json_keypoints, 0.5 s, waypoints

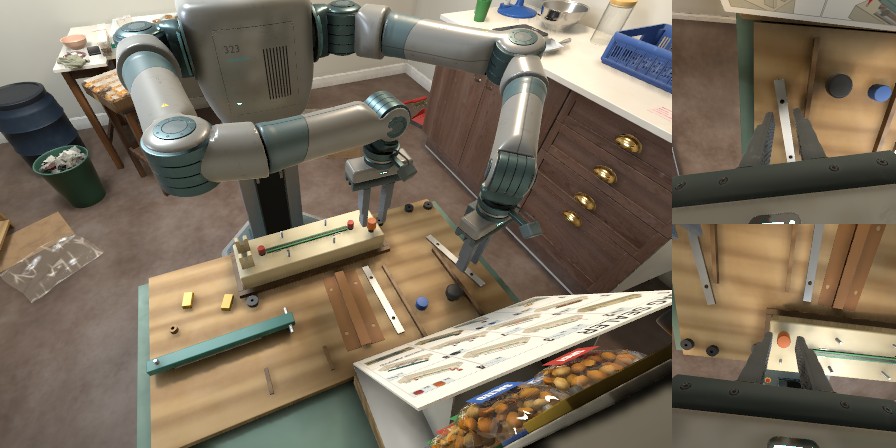R 504 148 120, 0 0 -100, -3 -100 0, 37. L 655 329 51, 0 0 -100, 21 -98 0, 31. Base. Camera 982 -131 688, -63 25 -73, 36 93 0
{"right": {"points": [504.7, 148.7, 240.1, 505.3, 176.7, 120.0, 503.6, 120.2, 120.2]}, "left": {"points": [655.1, 328.7, 170.6, 660.4, 303.9, 50.6, 649.6, 353.2, 50.5]}, "base": [0.0, 0.0, 0.000]}

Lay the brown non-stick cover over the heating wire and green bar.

{"right": {"points": [580.0, 90.6, 249.3, 581.3, 118.2, 129.2, 578.4, 61.7, 129.5]}, "left": {"points": [654.8, 328.9, 170.7, 660.2, 304.0, 50.7, 649.4, 353.3, 50.6]}}
